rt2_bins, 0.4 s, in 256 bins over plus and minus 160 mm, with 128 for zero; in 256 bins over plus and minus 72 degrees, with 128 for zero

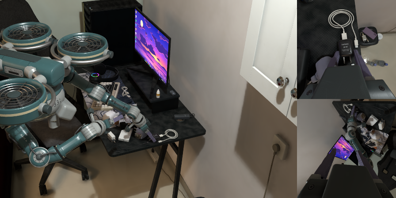R 353 133 1064, 5 95 -31, -84 -13 -53, 62. L 435 430 769, 35 36 -87, 70 -71 0, 42. Camera 1054 -1221 2156, -31 78 -54, 92 38 3

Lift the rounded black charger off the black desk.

0 128 128 135 128 128 128 57 128 128 135 128 128 128 155
